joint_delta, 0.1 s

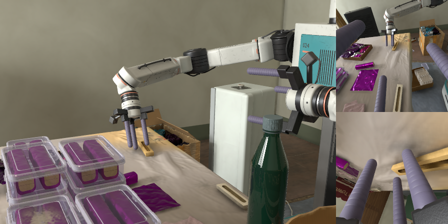R joints 76 39 100 64 -47 -84 49, 749 -187 774, 5 53 -85, -9 -84 -53, 52. L joints 141 66 19 97 46 -76 89, 601 273 1033, 19 -98 -7, -98 -19 3, 116. Torso joints 631. Camera 1183 973 1220, -41 -87 -26, -90 43 0

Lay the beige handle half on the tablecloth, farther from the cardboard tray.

R493499498500492509494501 L499499501499501500501500
